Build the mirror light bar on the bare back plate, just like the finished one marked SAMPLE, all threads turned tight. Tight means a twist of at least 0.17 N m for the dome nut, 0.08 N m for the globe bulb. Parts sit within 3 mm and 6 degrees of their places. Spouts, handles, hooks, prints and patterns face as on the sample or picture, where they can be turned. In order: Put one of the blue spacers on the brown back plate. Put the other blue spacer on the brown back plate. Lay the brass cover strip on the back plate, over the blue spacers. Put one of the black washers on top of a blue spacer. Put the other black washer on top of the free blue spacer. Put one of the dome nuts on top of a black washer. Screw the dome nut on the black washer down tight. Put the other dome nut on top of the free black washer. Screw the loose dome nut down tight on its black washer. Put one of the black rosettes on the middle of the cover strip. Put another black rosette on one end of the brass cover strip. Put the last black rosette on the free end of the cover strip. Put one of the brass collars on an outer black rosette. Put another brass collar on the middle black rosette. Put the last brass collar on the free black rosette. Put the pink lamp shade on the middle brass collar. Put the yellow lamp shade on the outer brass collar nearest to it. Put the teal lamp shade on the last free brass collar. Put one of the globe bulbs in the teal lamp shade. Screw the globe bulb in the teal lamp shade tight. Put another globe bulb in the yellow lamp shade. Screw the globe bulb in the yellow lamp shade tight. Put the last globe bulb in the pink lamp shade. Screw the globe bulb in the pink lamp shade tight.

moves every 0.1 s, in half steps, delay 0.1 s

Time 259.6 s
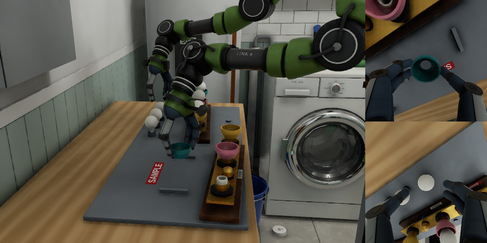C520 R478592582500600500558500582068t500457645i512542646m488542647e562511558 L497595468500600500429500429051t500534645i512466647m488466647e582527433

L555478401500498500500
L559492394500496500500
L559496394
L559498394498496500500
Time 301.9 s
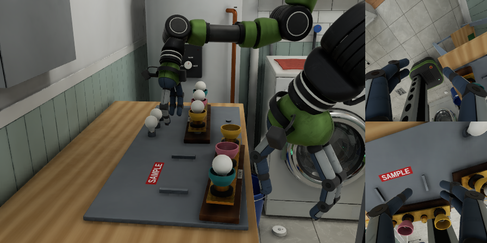C520 R490584499502600504529496596055t500463645i512535646m488536646e580524527 L538573365500600500428500569067t500543645i512458647m488459647e597529425

R452518621498488502500
R452518623498486502500
R454516621498486500500
R456516613498488500500
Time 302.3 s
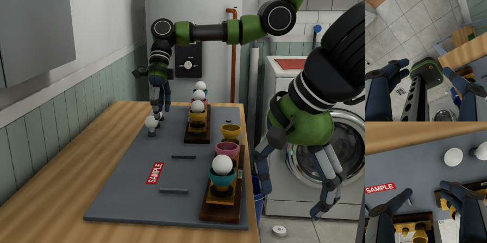C520 R481588521501600502521498598055t500463645i512535646m488536646e571520534 L538573365500600500428500569067t500543645i512458647m488459647e597529425

R461514598498490500500
R473514574498492502500
R483512551
R492508528
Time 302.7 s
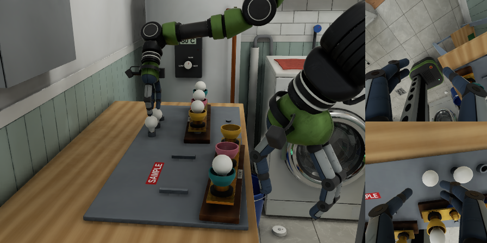C520 R474591538500600500515500599055t500463645i512535646m488536646e560513541 L538573365500600500428500569067t500543645i512458647m488459647e597529425

R497502512
hold
hold
hold
R500512498500498500500
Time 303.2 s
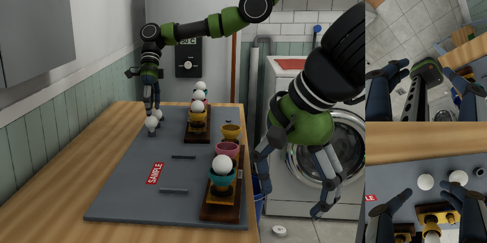C520 R473592540500600500515500599055t500463645i512535646m488536646e557512543 L538573365500600500428500569067t500543645i512458647m488459647e597529425

R498524498
R498536498
R500542498
R500540500
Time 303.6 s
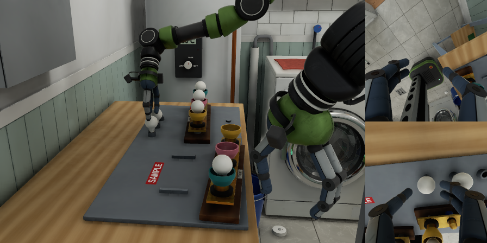C520 R473597540500600500514500599055t500463645i512535646m488536646e555510543 L538573365500600500428500569067t500543645i512458647m488459647e597529425

R502532500
R502518500
hold
hold
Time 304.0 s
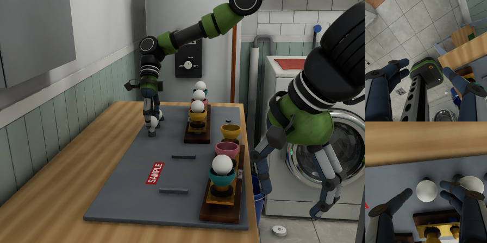C520 R472603540500600500514500599055t500463645i512535646m488536646e550506544 L538573365500600500428500569067t500543645i512458647m488459647e597529425

hold
Rt500504500i500496500m500496500
Rt500505500m500495500
Rt500505500i500496500
Rt500505500i500496500m500495500
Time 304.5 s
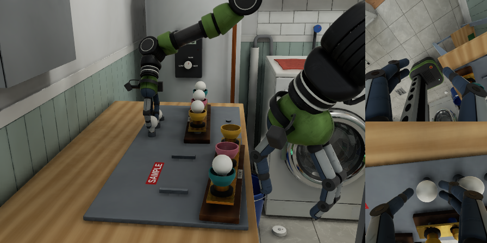C520 R472603540500600500514500599049t500467646i512532646m488533646e550506544 L538573365500600500428500569067t500543645i512458647m488459647e597529425

Rt500505500i500496500m500495500
Rt500505500i500496500m500495500
Rt500505500i500496500m500495500
Rt500501500i500496501m500501500
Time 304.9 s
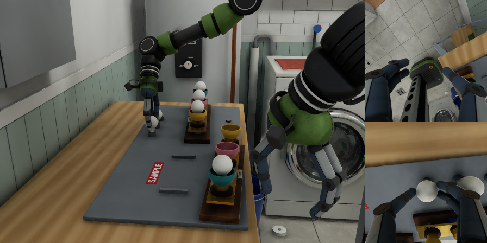C520 R472603540500600500514500599039t500472646i512528646m488528647e550506544 L538573365500600500428500569067t500543645i512458647m488459647e597529425

Ri500496501
Rt500504499i500499500m500497499
Rt500508498i500497499m500494499
Rt500507498m500495499
Rm500495499
R502492500i500495499
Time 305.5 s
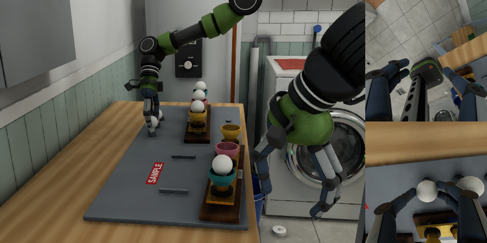C520 R472603540500600500514500599037t500473645i512527647m488528646e550506544 L538573365500600500428500569067t500543645i512458647m488459647e597529425

R504484500m500494499
R504480500t500506499
R504482500
Ri500495498
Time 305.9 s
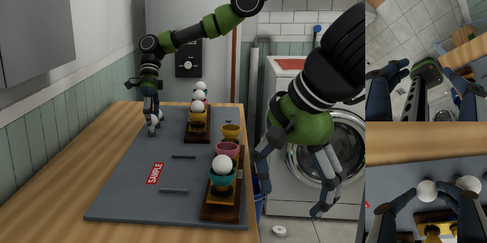C520 R472601540500600500514500599037t500473645i512527647m488528646e552507544 L538573365500600500428500569067t500543645i512458647m488459647e597529425

hold
Rt500507498
hold
hold
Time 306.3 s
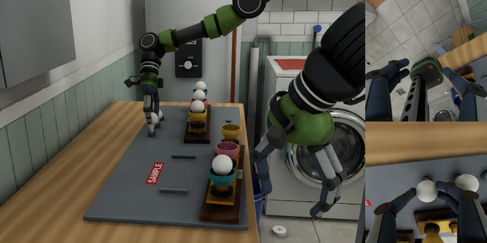C520 R473600540500600500514500599037t500473645i512527646m488528646e553508543 L538573365500600500428500569067t500543645i512458647m488459647e597529425

R502494502m500494499 L502496500
R502480502e496480500 L502482500e500484498
R502464500e496462500 L502464500e500466498
R502446500i500494499m500493499e500452500 L502448502e498452498
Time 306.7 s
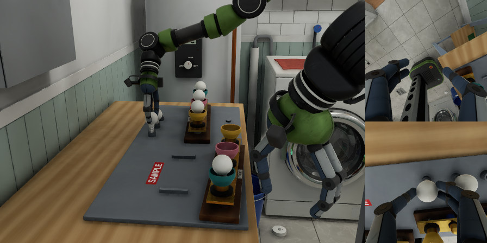C520 R472599540500600500514500599037t500474645i512527646m488528647e553508543 L538572365500600500428500569067t500543645i512458647m488459647e597528425

R504440500e504452498 L504440502e498450498
R504440500e502452500 L504442502e498450498
R504444500t500507498e500450500 L504444500e498450498
R502448500e496448500 L502450500e498450498
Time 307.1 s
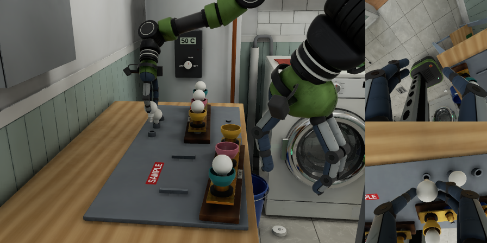C520 R472588540500600500514500599037t500474645i512527646m488528647e554499543 L538562365500600500428500569067t500543645i512458647m488459647e597519425

R502454500t500508498m500493498e494446500 L502454500e498450498
R502464500e488440501 L502464500e500450500
R502478500i500493498e488456501 L502478500e500466500
hold
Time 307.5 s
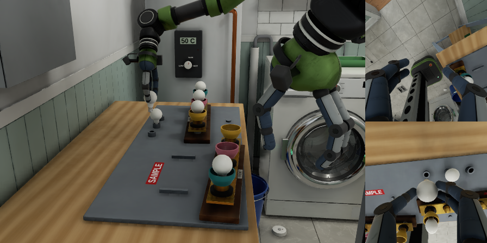C520 R472580540500600500514500599037t500474645i512527646m488528647e553490543 L538553365500600500428500569067t500543645i512458647m488459647e597510425

hold
hold
hold
hold
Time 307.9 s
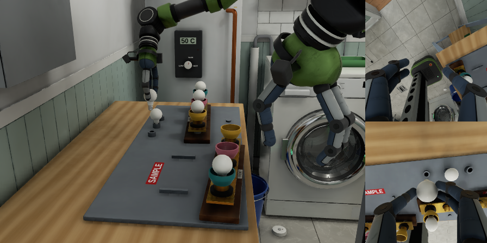C520 R472579540500600500514500599036t500474645i512527646m488528646e552487543 L538552365500600500428500569067t500543645i512458647m488459647e597508425

R517496491500494500500
R531494482500488500500
R552492465500480500500
R567490454500472500500
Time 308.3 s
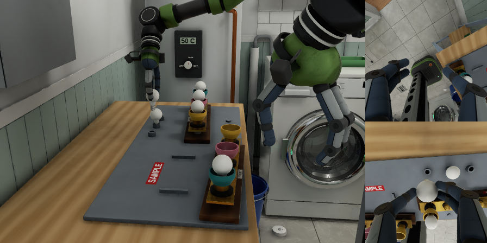C520 R475579538500600500509500600036t500474645i512527646m488528646e555490543 L538552365500600500428500569067t500543645i512458647m488459647e597508425

R582490443500464500500
R593490436500460500500
R597490432500458500500
R599490431500458500500
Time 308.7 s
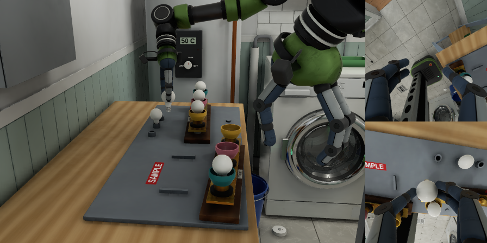C520 R490577527500600500487500599036t500474645i512527646m488528646e569499537 L538552365500600500428500569067t500543645i512458647m488459647e597508425

R599488432500458500500
R599488431500458498500
R597488432498458498500
R597490432498458498500
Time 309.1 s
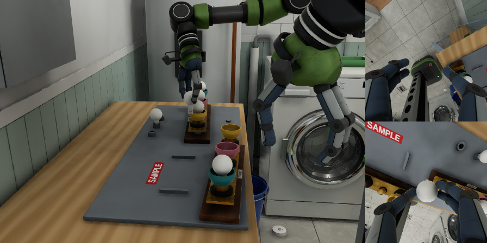C520 R508575514499600501461499592036t500474645i512527646m488528646e585505533 L538552365500600500428500569067t500543645i512458647m488459647e597508425

R599492432498458498500
R597494434500458500500
R588500440500462500500
R576508447498468500500
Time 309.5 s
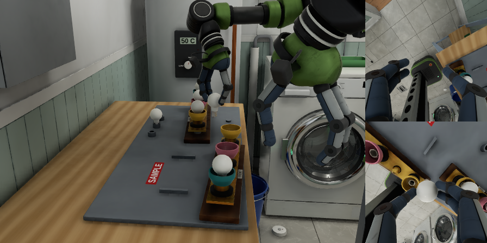C520 R525574502499600501438499579036t500474645i512527646m488528646e597507531 L538552365500600500428500569067t500543645i512458647m488459647e597508425

R555518464498478498500
R534524478498486498500
R515518491
hold
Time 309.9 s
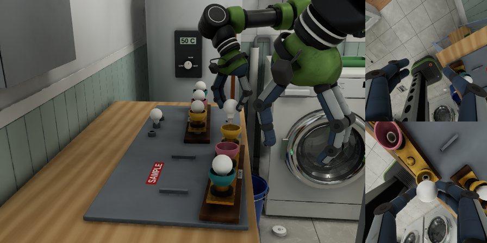C520 R534577495500600500428500569036t500474645i512527646m488528646e603508531 L538552365500600500428500569067t500543645i512458647m488459647e597508425

hold
hold
R502502502
R500508502
R500518500
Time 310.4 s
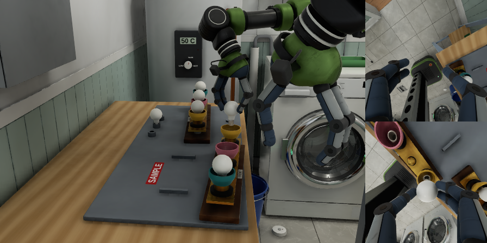C520 R534578495500600500428500569036t500474645i512527646m488528646e603508531 L538552365500600500428500569067t500543645i512458647m488459647e597508425

R500526500
R502530500
R502528502
R504524502
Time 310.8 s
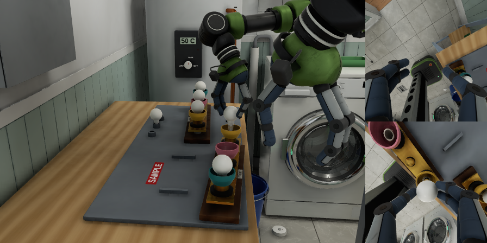C520 R534582495500600500428500569036t500474645i512527646m488528646e602508531 L538552365500600500428500569067t500543645i512458647m488459647e597508425

R504520502
R502514500
R502506500
hold
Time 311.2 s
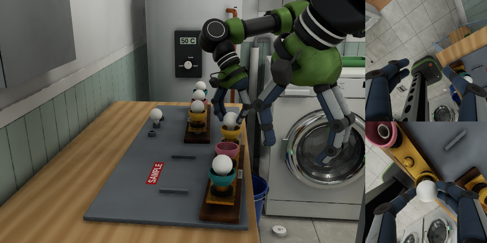C520 R534586495500600500428500569036t500474645i512526646m488527646e601508530 L538552365500600500428500569067t500543645i512458647m488459647e597508425

hold
R502502502500530500500
R502502502500562500500
R502502502500596500500
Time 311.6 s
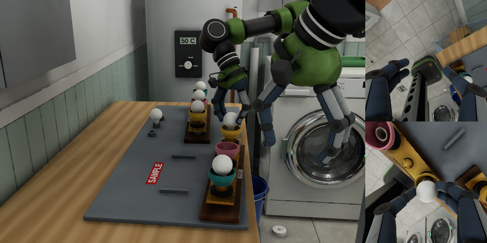C520 R534586495500600500435500576036t500473645i512526646m488527646e602508531 L538552365500600500428500569067t500543645i512458647m488459647e597508425

R502502502500616502500
R502502502500628502500
R502502502500632502500
R502502502500628502500
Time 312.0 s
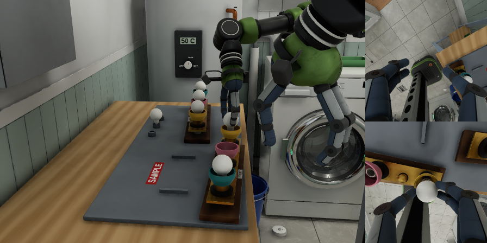C520 R533586495500600501500499600036t500473645i512526646m488527646e612508533 L538552365500600500428500569067t500543645i512458647m488459647e597508425

R502502502498622502500
R504502502498612502500
R504502502498602502500
R502502500500576502500
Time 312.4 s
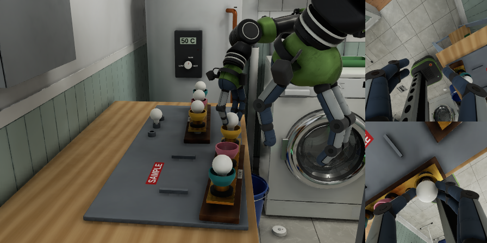C520 R533586495501600501568499574036t500473645i512526646m488527646e622508537 L538552365500600500428500569067t500543645i512458647m488459647e597508425

R502502500500544502500
hold
hold
hold
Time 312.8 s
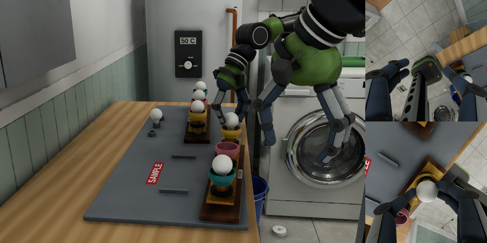C520 R533587495500600500585500553036t500474645i512526646m488527646e624507539 L538552365500600500428500569067t500543645i512458647m488459647e597508425

hold
Rt500504499i500497499m500496499
Rt500499500i500499500m500499500
Rt500498500i500501500m500501500
R504500500500494500500t500497500i500503500m500503500
R504500500500472498500t500496500i500504500m500504500
R502500500502444496500i500504500m500504500
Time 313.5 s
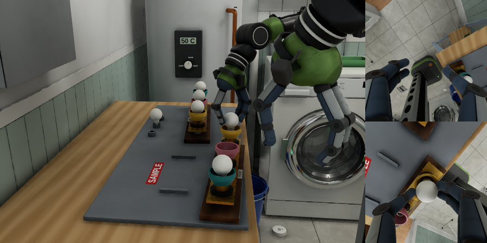C520 R533587495500600501583500555041t500471645i512528646m488530646e624507539 L538552365500600500428500569067t500543645i512458647m488459647e597508425

R502498498504412494500t500497500i500502500m500502500
R502498498506390494500i500502500
R500496496508378497500t500498500
R500496498508376499500m500501500
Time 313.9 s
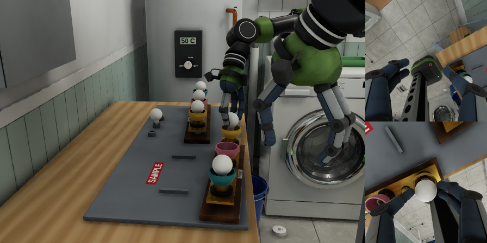C520 R534587495502600505542494591047t500467645i512531646m488532646e620508536 L538552365500600500428500569067t500543645i512458647m488459647e597508425

R502496498508376499500i500501501
R504498500510376501500
R504498500510374503500
R506498502508374505500
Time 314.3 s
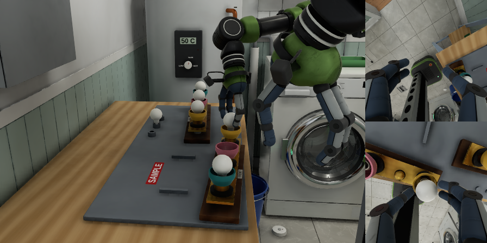C520 R534586495495599511466488593049t500467645i512533647m488533646e611508533 L538552365500600500428500569067t500543645i512458647m488459647e597508425

R506496502508376505500
R506496502508376507500
R506498502506376506500
R504498504503376508500
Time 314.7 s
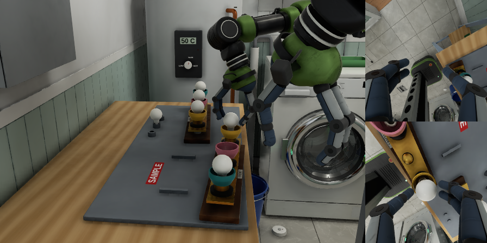C520 R534586495483598507411482541049t500467645i512533647m488533646e606508531 L538552365500600500428500569067t500543645i512458647m488459647e597508425

R504498506502376506500
R502498506500376502500
R502500504500376500500
R500500504500376500500
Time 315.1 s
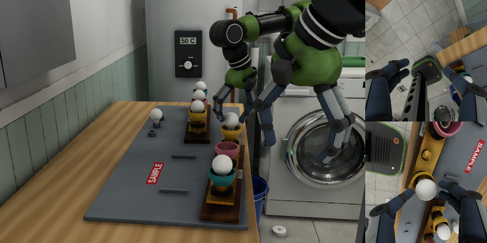C520 R534586496480598493408479467049t500467645i512533647m488533646e605508531 L538552365500600500428500569067t500543645i512458647m488459647e597508425

R500500504502374500500
R500498502502374500500
R500498502502376500500
R500498502502376500500
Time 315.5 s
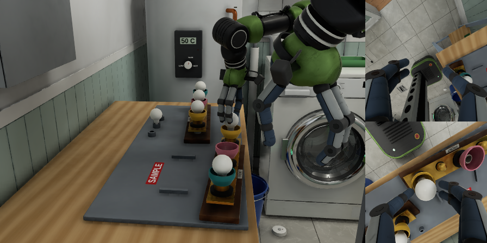C520 R534586496491598481459479411049t500467645i512533647m488533646e606508530 L538552365500600500428500569067t500543645i512458647m488459647e597508425

R498500502500376500500
R498498502500374500500
R500498500500376500500
R500498500502376500500
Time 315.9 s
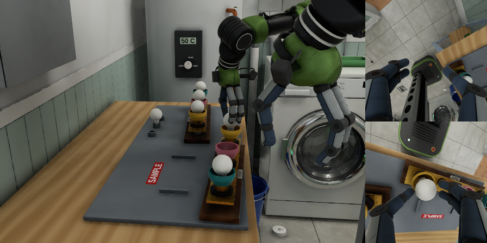C520 R533586496507598480533479408049t500467645i512533647m488533646e608508532 L538552365500600500428500569067t500543645i512458647m488459647e597508425

R500500498500376502500
R500500498500376502500
R502500498500376502500
R500498498500378502500
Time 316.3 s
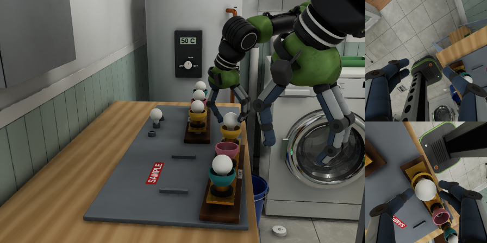C520 R533586495519598491588479458049t500467645i512533647m488533646e612508534 L538552365500600500428500569067t500543645i512458647m488459647e597508425

R500498498500386502500
R502498500500402502500
R502500500500436502500
R502500502500470500500
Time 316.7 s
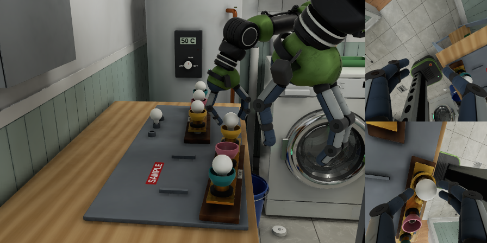C520 R533586495520598505595479523049t500467645i512533647m488533646e614508535 L538552365500600500428500569067t500543645i512458647m488459647e597508425

hold
hold
hold
Rt500503501i500496500m500496501
Rt500504501i500495500
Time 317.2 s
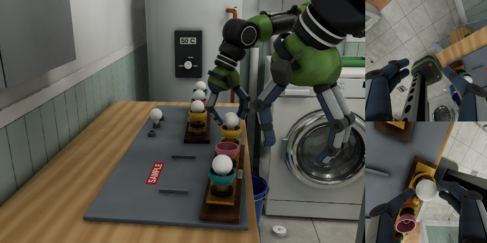C520 R533586495520598507593479530049t500467645i512533647m488533646e614508535 L538552365500600500428500569067t500543645i512458647m488459647e597508425

Rt500505500i500495500m500495500
Rt500505500i500495500m500495500
Rt500506500i500495500m500494500
Rt500501500i500495500m500495500
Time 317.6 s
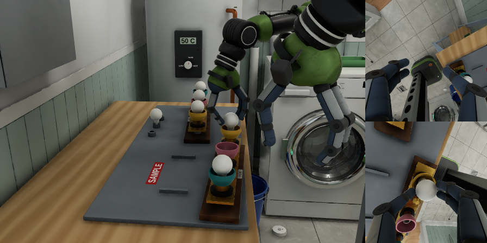C520 R533586495520598507593479530039t500471646i512527647m488527647e614508535 L538552365500600500428500569067t500543645i512458647m488459647e597508425

Rt500499500i500495500m500495500
Rt500504499i500498499m500498499
Rt500508498i500497499m500497499
Rt500512497i500495498m500495498
R502498500500504500500i500494498m500494498
R502498502500528500500
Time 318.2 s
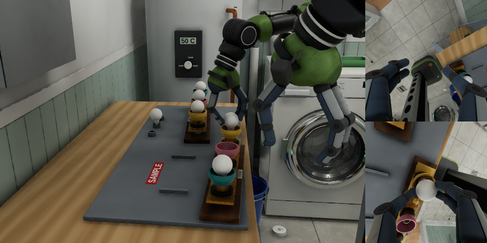C520 R533586495520598507593479530035t500473645i512525647m488524647e614508535 L538552365500600500428500569067t500543645i512458647m488459647e597508425

R504500502500556500500
R504500504500588500500
R504500506500608500500
R506500506500620502500
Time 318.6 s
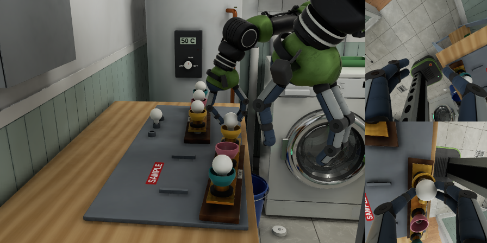C520 R533586495521598498597478493034t500473645i512524646m488524646e613508534 L538552365500600500428500569067t500543645i512458647m488459647e597508425

R506500504500624502500
R506500504502624500500
R506500504502626500500
R508500503502626500500
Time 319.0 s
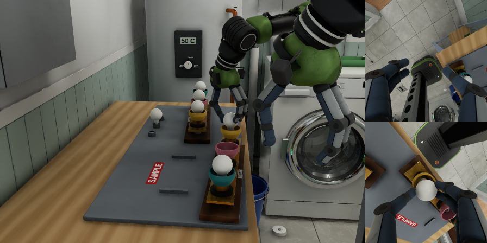C520 R533586496514598484565479427034t500473645i512524646m488524646e611508533 L538552365500600500428500569067t500543645i512458647m488459647e597508425

R508500503500626500500
R508500501500624498500
R508500501500624498500
R508500499500624498500
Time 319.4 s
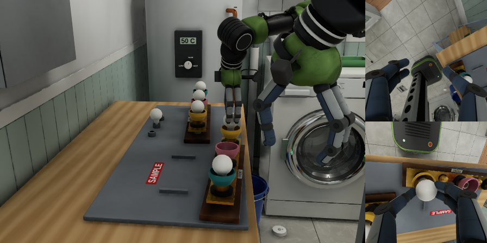C520 R534586496498598479495479402034t500473645i512524646m488524646e608508532 L538552365500600500428500569067t500543645i512458647m488459647e597508425

R506500498500624498500
R506500496500624498500
R506498496500624498500
R504498496500624498500
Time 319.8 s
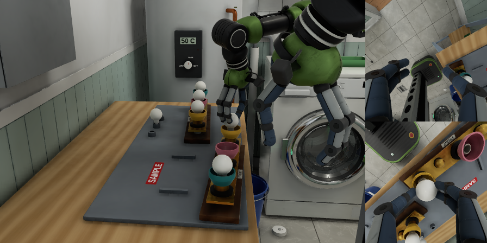C520 R534586496484598486428479434034t500473645i512524646m488524646e605508530 L538552365500600500428500569067t500543645i512458647m488459647e597508425

R504500496498624500500
R502500496498624500500
R502500496498624500500
R500498496500624500500
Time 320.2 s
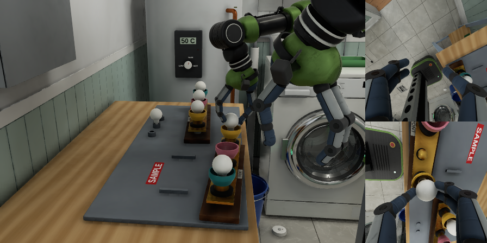C520 R534587495479598501402479504034t500473645i512524646m488524646e605508531 L538552365500600500428500569067t500543645i512458647m488459647e597508425

R500498496500624500500
R498500496498624500500
R498500498498624500500
R498500500498624500500
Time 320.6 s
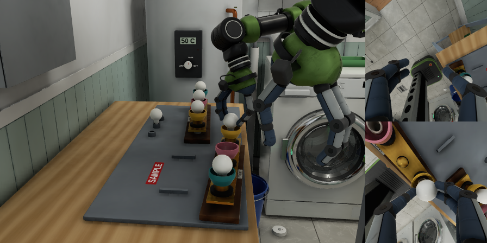C520 R534587495486598516434479572034t500473645i512524646m488524646e607508532 L538552365500600500428500569067t500543645i512458647m488459647e597508425

R498500500498624500500
R498500500500624500500
R498500502500624500500
R498500502500624502500
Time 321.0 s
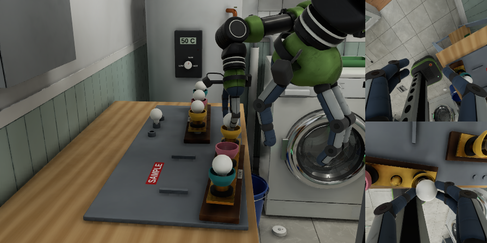C520 R534587495501598522503478598034t500473645i512524646m488524646e611508533 L538552365500600500428500569067t500543645i512458647m488459647e597508425

R498500504498622502500
R500498504498612502500
R500498504498596502500
R502498502500562502500
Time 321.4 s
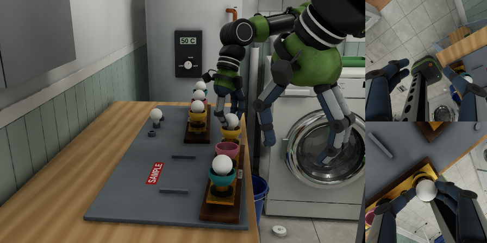C520 R533587495515598515568479570034t500473645i512524646m488524646e613508534 L538552365500600500428500569067t500543645i512458647m488459647e597508425

R502498502500530502500
hold
R502498500500502500500
hold
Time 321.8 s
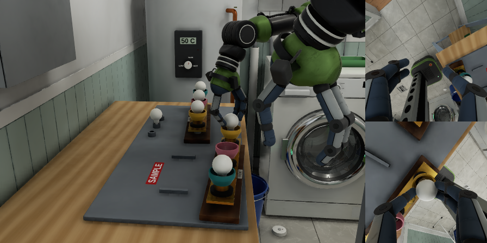C520 R533587495517598511581480555034t500473645i512524646m488524646e614508535 L538552365500600500428500569067t500543645i512458647m488459647e597508425

hold
Rt500507498i500495499m500496499
R504498502t500502500i500498500m500498500
Rt500499500i500501500m500501500
R504500502500494500500t500498500i500502500m500502500
R504500500500472500500t500497500i500504500m500504500
R504500498500444500500t500496500i500505500m500505500
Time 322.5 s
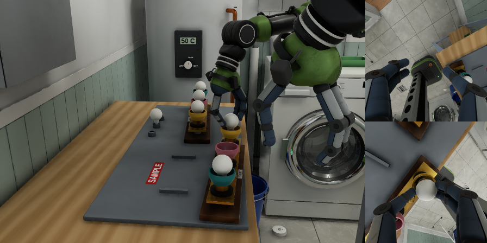C520 R533587495517598512580479556037t500471646i512526646m488525646e614508535 L538552365500600500428500569067t500543645i512458647m488459647e597508425

R504498498500414500500t500495500i500506500m500506500
R506498498500392500500
R506498498498380500500t500498500m500503500
R506500500498376500500
